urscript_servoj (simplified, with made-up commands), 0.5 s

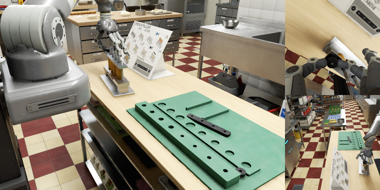R joints -52 66 7 45 -32 83 92, 498 606 1003, 1 -2 -100, 52 -85 3, 24, tips 0 -26 158, 30 94 177, 0 22 160, -30 94 176. Torso joints 869. Base. Camera -19 -650 1375, 46 78 -44, 86 -51 0
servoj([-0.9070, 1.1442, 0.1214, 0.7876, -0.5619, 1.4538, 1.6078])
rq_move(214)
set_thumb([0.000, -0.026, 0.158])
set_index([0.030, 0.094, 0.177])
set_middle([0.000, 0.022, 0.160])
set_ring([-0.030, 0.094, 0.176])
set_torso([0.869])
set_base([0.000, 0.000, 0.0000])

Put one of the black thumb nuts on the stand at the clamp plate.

servoj([-0.8564, 1.1324, 0.2439, 0.8282, -0.6662, 1.4107, 0.8108])
rq_move(201)
set_thumb([0.000, -0.030, 0.158])
set_index([0.030, 0.098, 0.175])
set_middle([0.000, 0.026, 0.160])
set_ring([-0.030, 0.098, 0.174])
set_base([0.000, 0.000, 0.0005])
